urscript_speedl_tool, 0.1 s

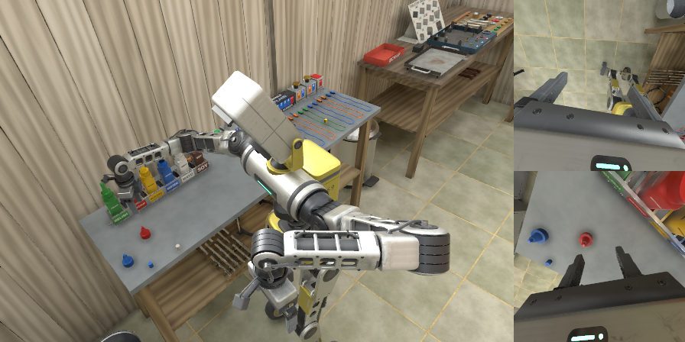R -564 953 948, 0 100 1, -5 -1 100, 58. L -27 734 387, 0 100 0, -55 0 84, 110. Base. Camera 1095, -6 65 76, 100 9 0

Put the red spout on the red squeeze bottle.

speedl(in_tool([0.013, -0.090, 0.094, 0.00, 0.00, -1.23]), a=5) # right
rq_move(121) # right
speedl(in_tool([0.000, 0.000, 0.000, 0.00, 0.00, 0.00]), a=5) # left
rq_move(0) # left
set_base([0.000, 0.000, 0.00])
